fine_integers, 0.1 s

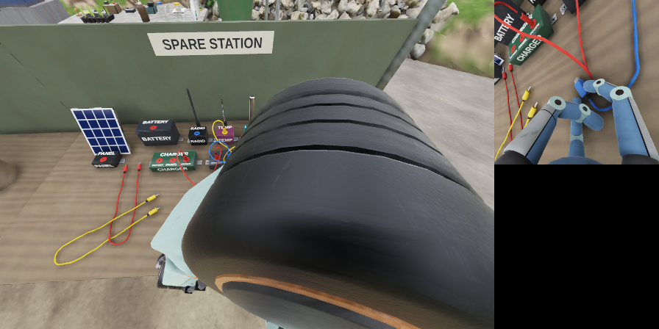R 270 380 25, 72 18 -67, -56 -41 -72, 30, tips 0 28 102, 19 10 146, -18 10 146. Base. Head -3 54. Camera 57 206 582, 58 -3 -81, -5 -100 0
26962,38030,2478,-21035,12400,-7757,3032,0,2798,10232,1866,1025,14622,-1764,989,14636,0,0,0,-502,9492

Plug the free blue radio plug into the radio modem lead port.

26954,38029,2243,-21039,12403,-7747,3022,0,2804,10226,1766,1024,14722,-1768,1000,14617,-5,6,0,-517,9469
